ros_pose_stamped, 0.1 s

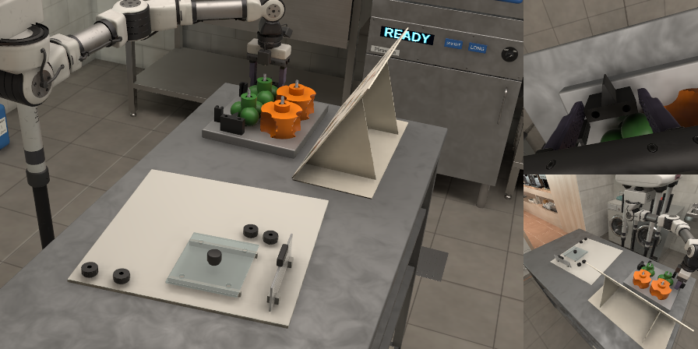R 608 559 937, 0 0 -100, 100 -1 0, 71. Base. Camera 1216 -1181 1760, -28 81 -52, 93 36 5
pose: {position: {x: 0.6075, y: 0.5593, z: 0.9371}, orientation: {x: 0.711, y: 0.704, z: 0.001, w: 0.000}}
gripper: {position: 0.0714}
base: {forward: 0.0000, left: 0.0000, turn_left: 0.000}

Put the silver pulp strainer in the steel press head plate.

pose: {position: {x: 0.6076, y: 0.5593, z: 0.9630}, orientation: {x: 0.711, y: 0.704, z: 0.001, w: 0.000}}
base: {forward: -0.0002, left: 0.0002, turn_left: 0.000}
